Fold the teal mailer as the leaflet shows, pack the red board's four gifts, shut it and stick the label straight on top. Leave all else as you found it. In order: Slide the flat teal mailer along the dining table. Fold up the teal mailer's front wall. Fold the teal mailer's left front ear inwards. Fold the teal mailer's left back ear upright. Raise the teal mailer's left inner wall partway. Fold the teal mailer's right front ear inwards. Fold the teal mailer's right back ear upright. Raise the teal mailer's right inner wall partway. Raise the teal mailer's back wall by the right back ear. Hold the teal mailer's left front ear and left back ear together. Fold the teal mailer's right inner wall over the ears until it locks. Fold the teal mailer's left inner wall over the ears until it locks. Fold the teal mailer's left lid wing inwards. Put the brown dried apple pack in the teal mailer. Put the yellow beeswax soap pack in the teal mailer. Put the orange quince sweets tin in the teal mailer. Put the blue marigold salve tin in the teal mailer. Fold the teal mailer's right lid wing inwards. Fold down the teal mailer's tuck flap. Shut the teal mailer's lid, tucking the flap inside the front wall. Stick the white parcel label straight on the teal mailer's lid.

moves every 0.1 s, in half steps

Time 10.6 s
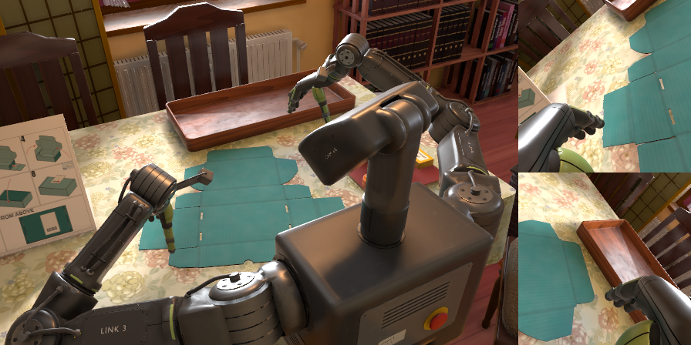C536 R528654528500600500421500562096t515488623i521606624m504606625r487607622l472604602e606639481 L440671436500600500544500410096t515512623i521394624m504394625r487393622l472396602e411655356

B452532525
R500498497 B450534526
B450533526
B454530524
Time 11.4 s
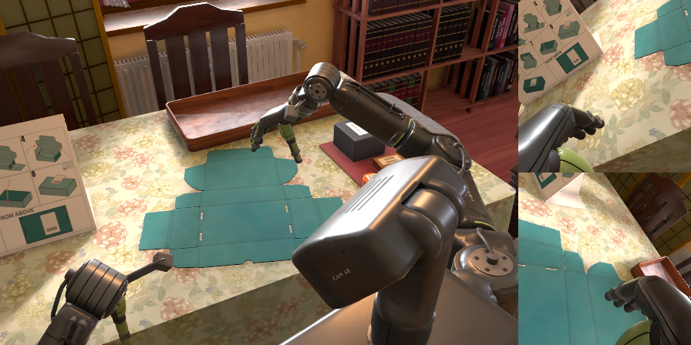C536 R504653481500600501414500551096t515488623i521606624m504606625r487607622l472604602e588640446 L428671378500600501555501417096t515512623i521394624m504394625r487393622l472396602e410655298

hold
hold
hold
hold
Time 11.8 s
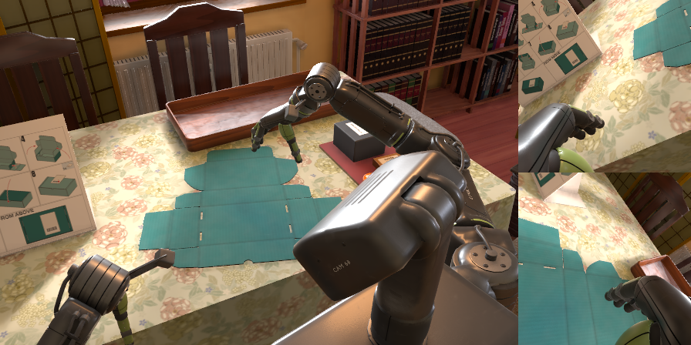C536 R504654482500600500414500551096t515488623i521606624m504606625r487607622l472604602e588640446 L429671380500600500555500417096t515512623i521394624m504394625r487393622l472396602e410655298

hold
hold
hold
hold
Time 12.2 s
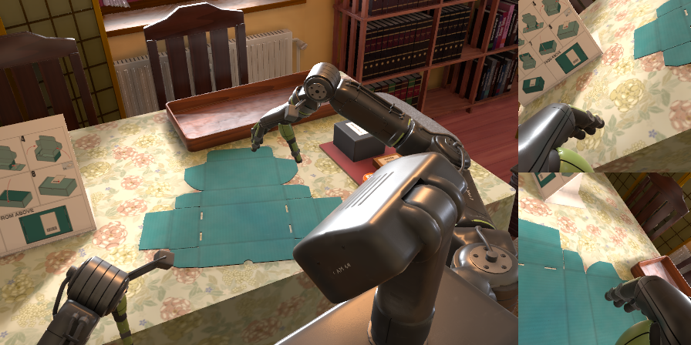C536 R504654482500600500414500551096t515488623i521606624m504606625r487607622l472604602e588640446 L429671379500600500555500417096t515512623i521394624m504394625r487393622l472396602e410655298

Lm500502500
Li498500500m500519499r500511501l500502501
Li496500500m500544485r500542494l502524507
Li495500500m502556462r502564467l506554496
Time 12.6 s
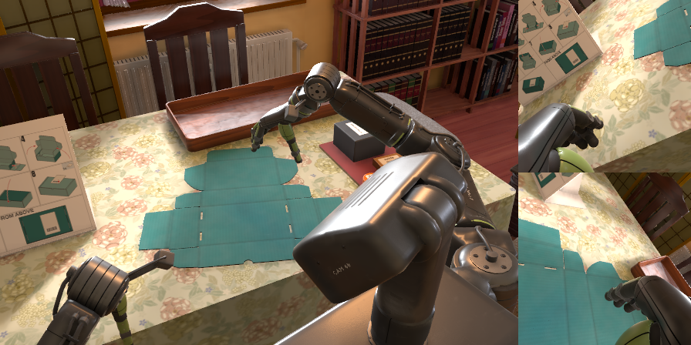C536 R504654482500600500414500551096t515488623i521606624m504606625r487607622l472604602e588640446 L429671379500600500555500417092t515512623i519394624m504415623r487408622l472401605e410655298

Lm502543456r503552448l507562468
Li498500500m502519468r502525453l504539454
Lr501504475l502513465
Lm500501494l501500485
